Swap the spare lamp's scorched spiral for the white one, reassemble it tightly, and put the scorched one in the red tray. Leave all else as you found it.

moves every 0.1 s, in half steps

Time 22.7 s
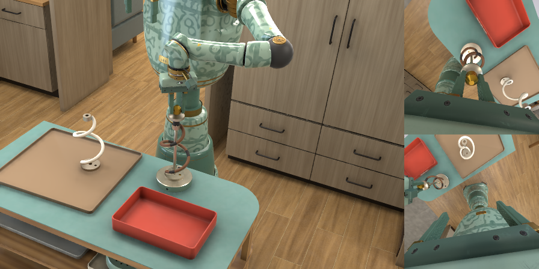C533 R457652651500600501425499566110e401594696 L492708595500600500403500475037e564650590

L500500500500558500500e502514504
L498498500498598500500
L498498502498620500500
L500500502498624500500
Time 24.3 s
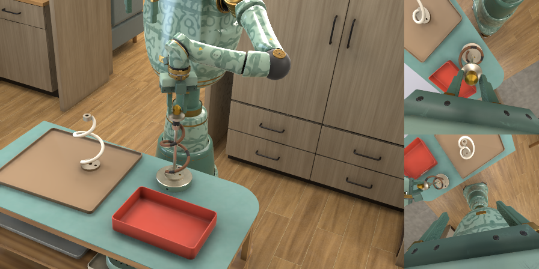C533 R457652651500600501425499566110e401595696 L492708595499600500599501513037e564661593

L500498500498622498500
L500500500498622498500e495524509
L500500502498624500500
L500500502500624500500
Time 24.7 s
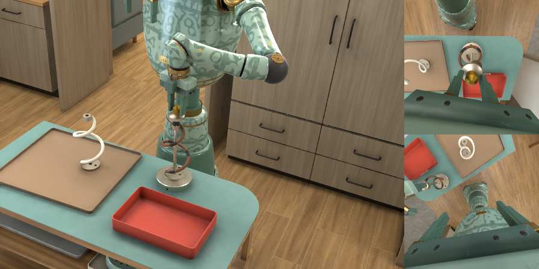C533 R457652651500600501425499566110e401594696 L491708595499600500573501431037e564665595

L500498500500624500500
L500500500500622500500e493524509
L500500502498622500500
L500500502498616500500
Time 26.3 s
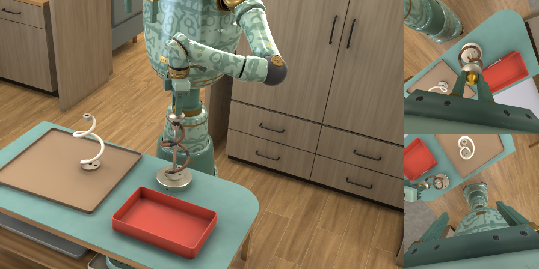C533 R457652651500600501425499566110e401594696 L491708595499600500540500408025e563667595

L502500500500376502500
L502500500500376500500
L502500500502376500500
L502500500502376500500
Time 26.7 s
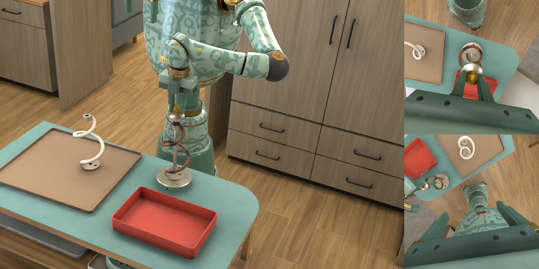C533 R457652651500600501425499566110e401594696 L491708595499600500597501474025e564662593

L502500500502378502500
L502500500500378502500e502488498
L500500500500376500500
L500500500500376500500
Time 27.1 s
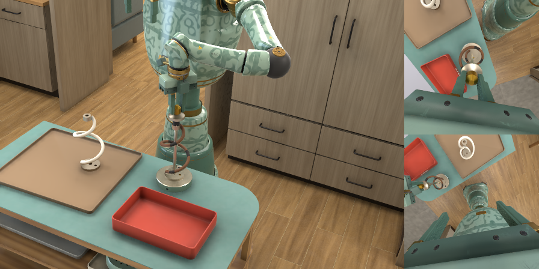C533 R457652651500600501425499566110e401594696 L491708595500600500581500558025e564659592

L502500500500376502500
L502500500500376502500
L502500500502376502500
L502500498502378502500
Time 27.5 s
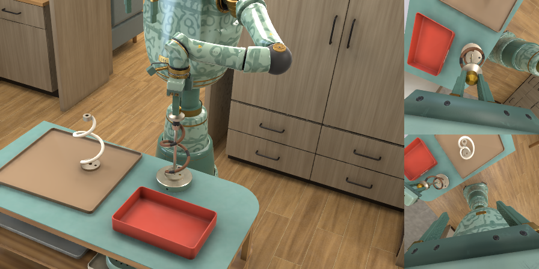C533 R457652651500600501425499566110e401594696 L491708595499600500506500600025e565655591

L502500498500378500500
L500500500502376500500
L502500500502376500500
L502500498502376500500
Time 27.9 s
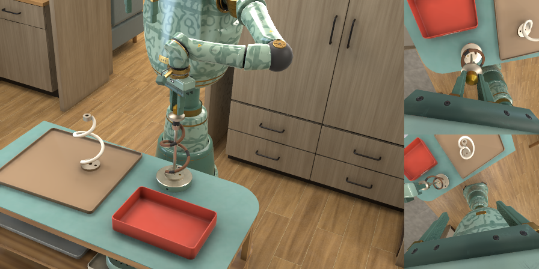C533 R457652651500600501425499566110e401594696 L491708595499600500426500568025e564652591

L502500498500376502500
L500500500500376502500
L500500498502386502500
L502500498502426502500
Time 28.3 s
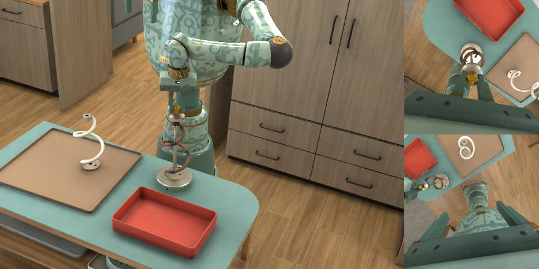C533 R457652651500600501425499566110e401594696 L491708595500600500401500488025e564650590

L502500498500470500500
hold
hold
L500500500500506500512
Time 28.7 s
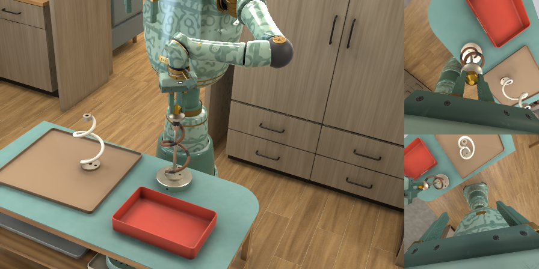C533 R457652651500600501425499566110e401594696 L491708595499600500403500474025e564650590

L500500500498518500500e502510502
L500500500498558500500
L500500502500598500500
L500498502500620500500
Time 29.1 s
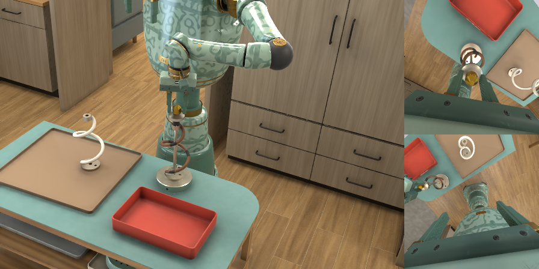C533 R457652651500600501425499566110e401594696 L491708595499600500401499512037e564651590

L500498500500624500500
L500500500498624500500
L500500500498622500500
L502500502498622498500
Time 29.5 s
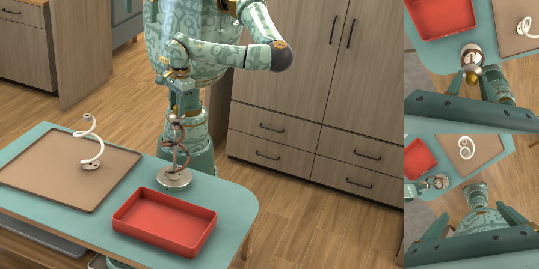C533 R457652651500600501425499566110e401594696 L491708595499600500447499585037e565654591

L500498502498624498500
L500498502500624500500e499522506
L500500500500624500500
L500500500498622498500
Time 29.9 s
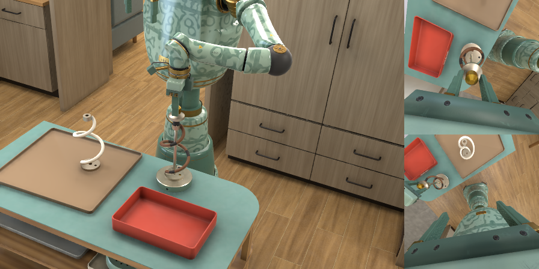C533 R457652651500600501425499566110e401594696 L492708595499600501533500595037e565657592

L500500500498622500500
L500500502498624500500
L500500502498624500500
L500498500498624498500
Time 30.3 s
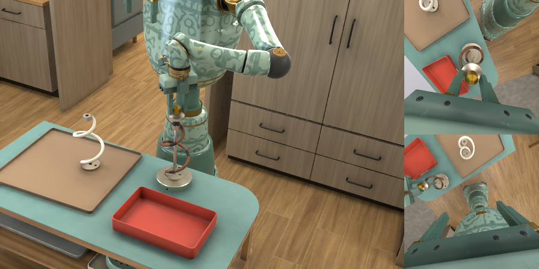C533 R457652651500600501425499566110e401594696 L491708595499600500594501534037e564660593

L500498500500624498500
L500500502500622500500e497522508
L500500502498622500500
L502500502498624500500
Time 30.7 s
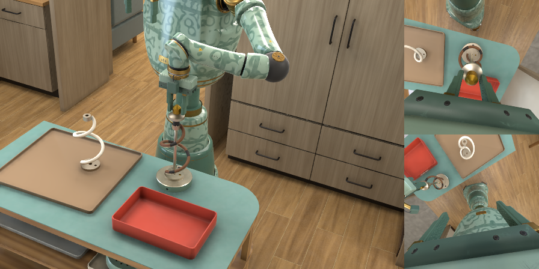C533 R457652651500600501425499566110e401594696 L491708595499600500586501449037e564664594

L500498500498624500500
L500500500500622500500e495528511
L500500500500622498500
L500500502500624498500
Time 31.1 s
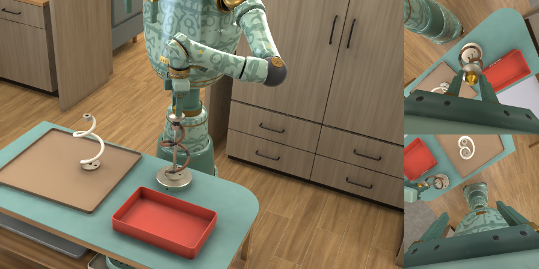C533 R457652651500600501425499566110e401595696 L492708595499600500515501401037e563669596

L500498500498616500500
L500500502500574500500
L500500502500528500500
hold
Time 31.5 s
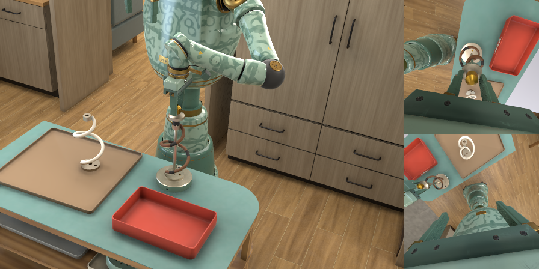C533 R457652651500600501425499566110e401594696 L491708595499600500460500408037e562671597

hold
L502500500500494500477
L502500500500484500500
L500498502500444500500e504494498
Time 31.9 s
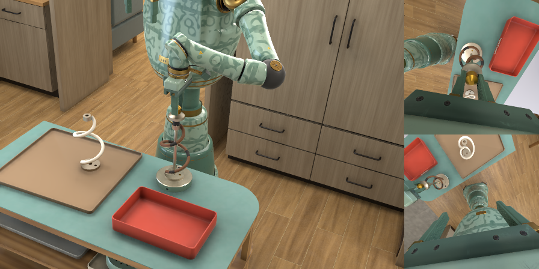C533 R457652651500600501425499566110e401594696 L491708595499600500465500406025e562671597

L500498502500402500500
L500498500500380500500
L500498500500378500500
L500498500500378502500
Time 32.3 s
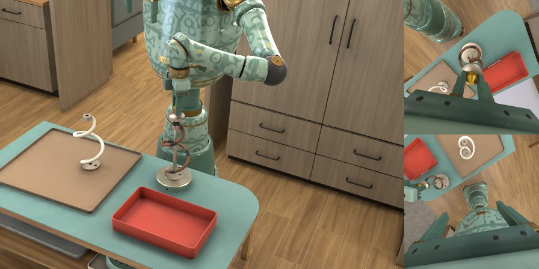C533 R457652651500600501425499566110e401594696 L491708595499600500540500408025e563666595

L500498500500376502500e505482493
L500498500502376502500
L500500500502376502500
L500500500502376502500
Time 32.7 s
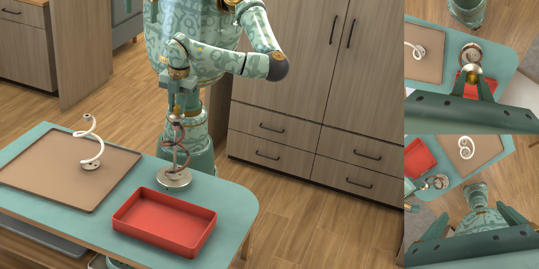C533 R457652651500600501425499566110e401594696 L491708595499600500596501474025e564662593

L500498500502376502500
L500498500502378502500
L502498500500378502500
L502500500500376500500
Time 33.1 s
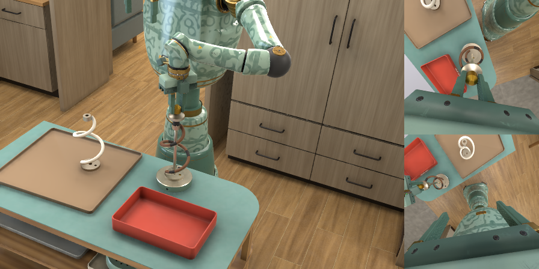C533 R457652651500600501425499566110e401594696 L491708595499600500581501558025e564658592

L502500500500376500500e502492498
L502500500500376502500
L502500500500376502500
L502500500500376502500
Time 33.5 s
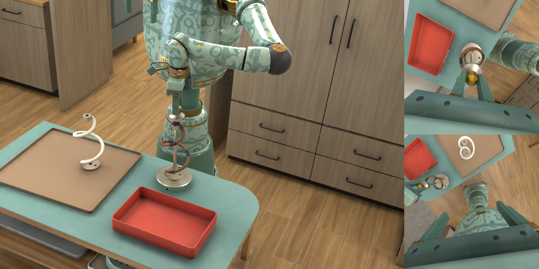C533 R457652651500600501425499566110e401594696 L491708595499600500506500600025e564656591

L502500500502378502500
L502500500502378500500
L502500500502376500500
L502500500502376500500
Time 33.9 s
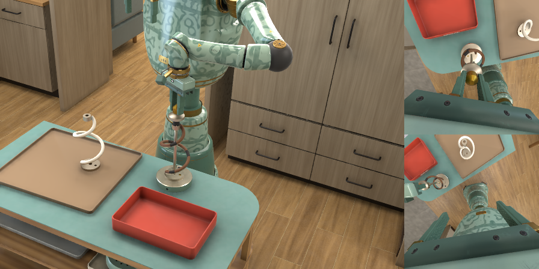C533 R457652651500600501425499566110e401594696 L491708595499600500426500568025e564653591

L502500500502376502500
L500500500502376502500
L500500500502384502500
L500500500500426502500
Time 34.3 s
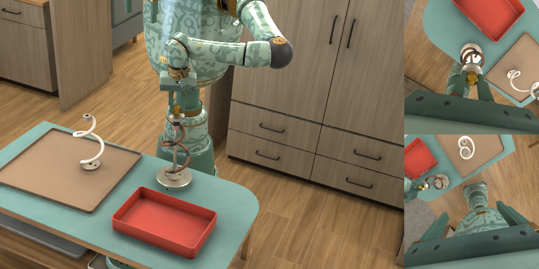C533 R457652651500600501425499566110e401594696 L491708595500600500400500497025e564650590

hold
L500500500500496500500
hold
hold
L500500500500504500512
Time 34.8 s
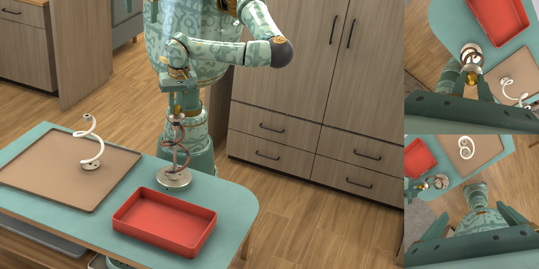C533 R457652651500600501425499566110e401594696 L491708595500600500403500475025e564650590

L500500500500516500500
L500500500500558500500
L500498502500598500500
L500500502500618500500
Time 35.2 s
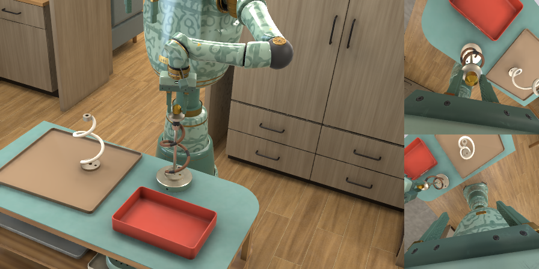C533 R457652651500600501425499566110e401594696 L491708595500600500401500513037e564651590

L500500502498622500500
L502500500498624500500e503518506
L500498500500624500500
L500500502500624498500
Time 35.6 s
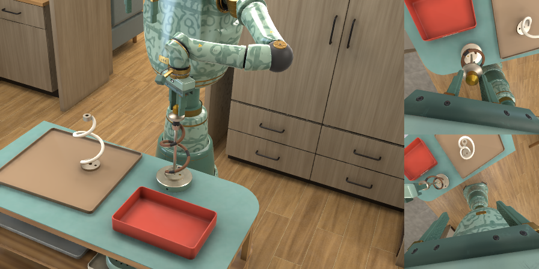C533 R457652651500600501425499566110e401594696 L492708595499600500447499585037e565654591

L500500502498624500500
L500498500498624500500
L500498500498622500500
L500500502498622498500
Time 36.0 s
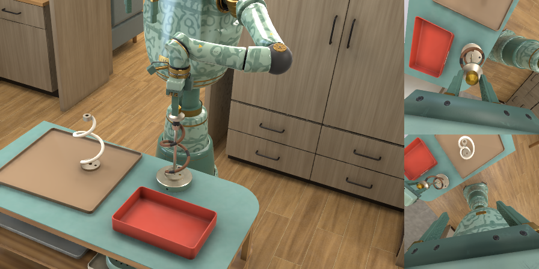C533 R457652651500600501425499566110e401594696 L491707595499600500532500595037e565656592

L500500502498624498500e498520504
L500500502500624498500
L500500500500624500500
L500498500500624500500
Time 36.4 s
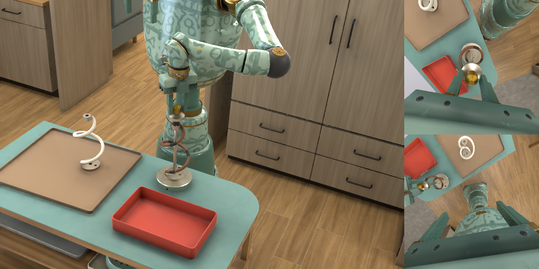C533 R457652651500600501425499566110e401594696 L491708595499600500594501534037e564659592

L500498502498622500500e499520508
L500498500498622500500
L502500500498624500500
L500500500498624500500
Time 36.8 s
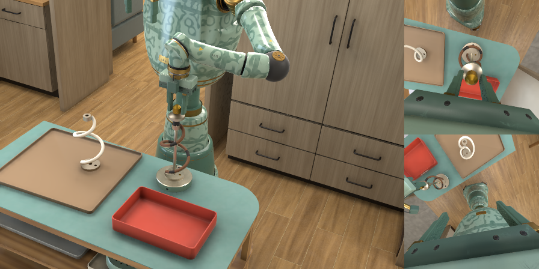C533 R457652651500600501425499566110e401594696 L492707595499600500586501449037e564663594

L500500502500624498500e493524507
L500500502500622498500
L500500502500622500500
L500498502498624500500e495526511
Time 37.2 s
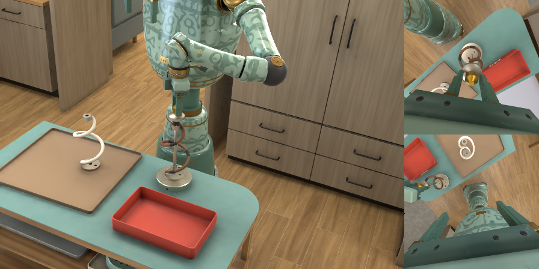C533 R457652651500600501425499566110e401594696 L491708595499600500515501401037e563668595

L500498500498616500500
L500500500500574500500
L500500500500528500500
hold
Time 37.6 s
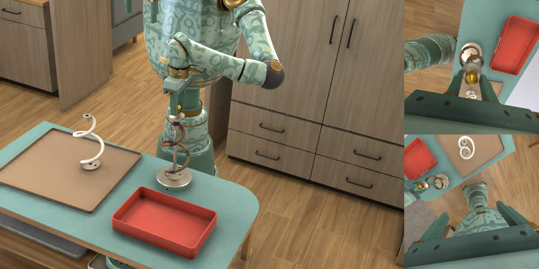C533 R457652651500600501425499566110e401595696 L491707595499600500460500408037e562671597

hold
L500500502500494500477
L500500502500482500500
L500498500500444500500
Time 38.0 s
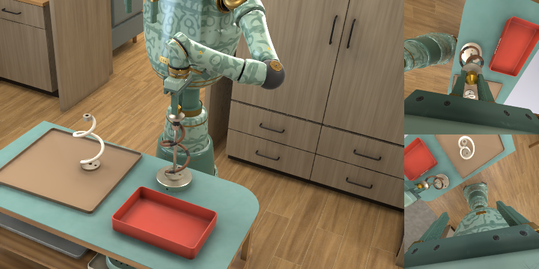C533 R457652651500600501425499566110e401595696 L491708595499600500465500406025e562671597

L500498500500402500500
L500498500500380500500e505478491
L500498500502378500500
L500498500500378500500
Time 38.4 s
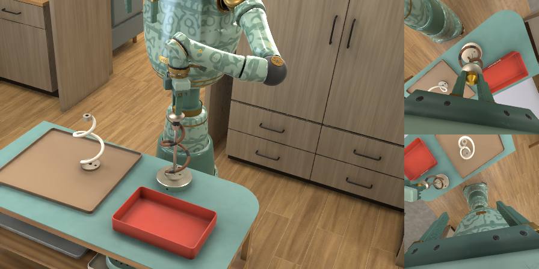C533 R457652651500600501425499566110e401594696 L491708595499600500540500408025e563666595

L500498500500376502500
L500498500500376502500
L500498500502376500500
L500498500502376502500e504486496
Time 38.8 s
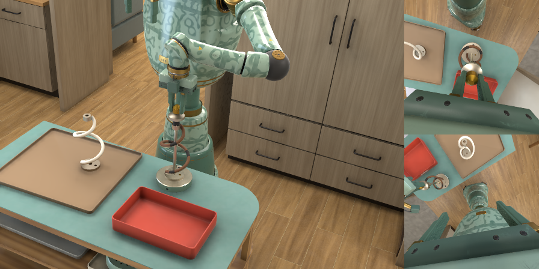C533 R457652651500600501425499566110e401594696 L491707595500600500596500474025e564661593

L500498500500376502500
L500496500500378500500
L500496500500378500500
L500496500500376502500
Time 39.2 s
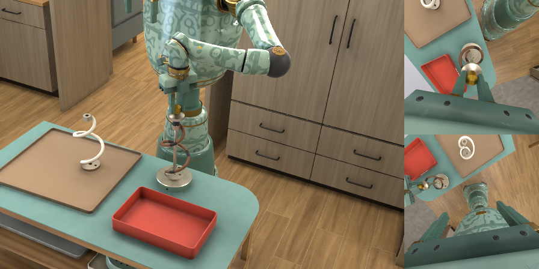C533 R457652651500600501425499566110e401594696 L491707595500600500581500558025e564658592

L500494500500376502500
L500494500500376502500
L500494500500376500500
L500494500500378500500
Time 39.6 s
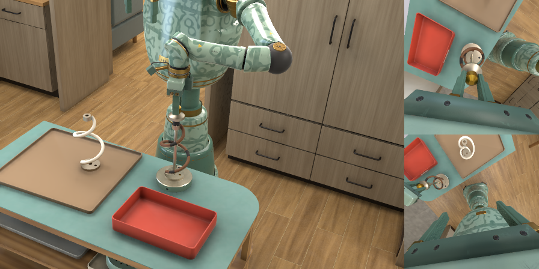C533 R457652651500600501425499566110e401594696 L491707595500600500506500600025e564655591

L500494500500378502500
L500494500500376502500e504494500
L500494500502376502500
L500498500502376500500
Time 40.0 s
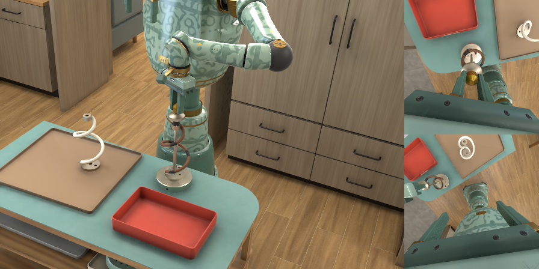C533 R457652651500600501425499566110e401594696 L491707595499600500426499568025e564653591

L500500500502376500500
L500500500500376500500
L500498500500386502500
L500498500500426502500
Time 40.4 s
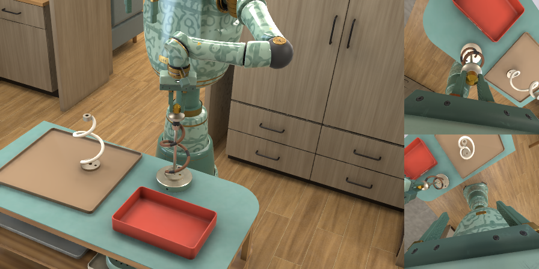C533 R457652651500600501425499566110e401594696 L491707595499600500401499487025e564650590

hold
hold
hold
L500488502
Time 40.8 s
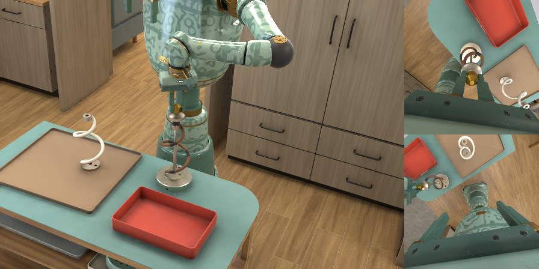C533 R457652651500600501425499566110e401594696 L491707595499600500403499475025e564649590

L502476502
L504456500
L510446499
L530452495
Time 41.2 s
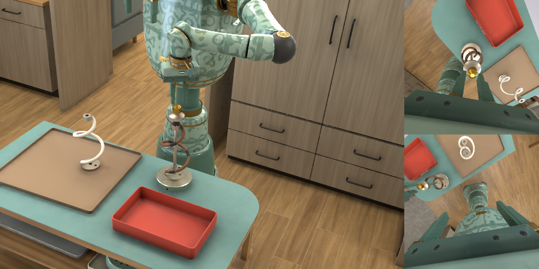C533 R457652651500600501425499566110e401594696 L493698595499600500403499475026e566646590

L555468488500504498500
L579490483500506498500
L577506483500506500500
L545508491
